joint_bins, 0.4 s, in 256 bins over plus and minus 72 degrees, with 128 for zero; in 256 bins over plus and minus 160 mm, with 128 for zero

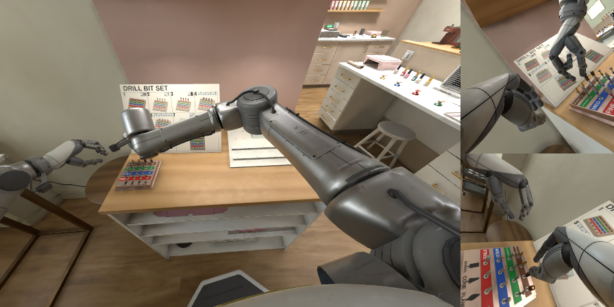R joints 90 14 -88 86 50 -56 72, 652 232 70, 6 4 -100, 82 57 7, 3, tips 16 36 134, 17 65 135, 7 47 80, -11 43 71. L joints 13 56 -3 109 81 -40 -20, 669 382 76, 47 -33 -82, -67 47 -57, 15, tips 16 -35 134, 24 -66 136, 6 -66 135, -11 -67 131. Torso joints 639. Base. Head -14 45. Camera 134 -17 520, 68 -17 -71, -24 -97 0

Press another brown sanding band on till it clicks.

126 127 127 126 126 129 128 8 128 128 128 128 128 128 128 128 128 128 128 128 128 128 128 127 128 128 128 35 128 128 128 128 128 128 128 128 128 128 128 128 128 128 128 128 128 128
